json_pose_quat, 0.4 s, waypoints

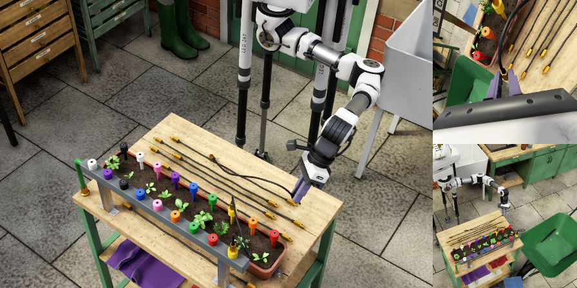R 793 285 1007, 40 -26 -88, -84 -48 -25, 14. Base. Camera 1743 504 2199, -63 -30 -72, -43 90 -1
{"arm": {"position": [0.793, 0.285, 1.007], "rotation": [0.004, 0.824, -0.511, 0.247], "gripper": 0.014}, "base": [0.000, 0.000, 0.000]}

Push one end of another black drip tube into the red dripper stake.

{"arm": {"position": [0.859, 0.271, 1.029], "rotation": [0.093, 0.839, -0.353, 0.404], "gripper": 0.000}}
